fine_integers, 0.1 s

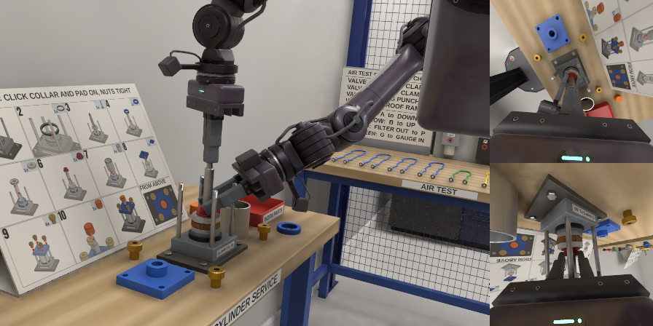R 480 -67 91, 60 62 -50, -72 69 0, 24. L 481 -66 176, 0 0 -100, 88 -48 0, 0. Base. Camera 27 678 358, 45 -87 -21, -88 -48 8
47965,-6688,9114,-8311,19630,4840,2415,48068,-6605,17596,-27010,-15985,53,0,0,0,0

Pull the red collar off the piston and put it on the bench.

47933,-6748,9337,-8314,19633,4850,147,48089,-6619,17522,-27015,-15992,38,0,-1,1,1
